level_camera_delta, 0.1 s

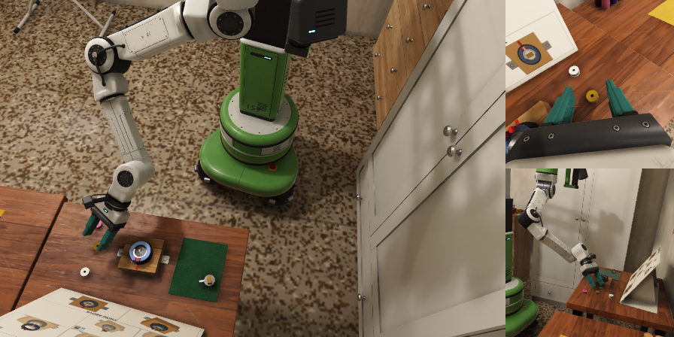R -401 1008 364, -51 64 -58, -76 -1 66, 56. Base. Camera 1062, 4 85 52, 100 -5 0

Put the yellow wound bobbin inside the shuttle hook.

R495516495500500500485
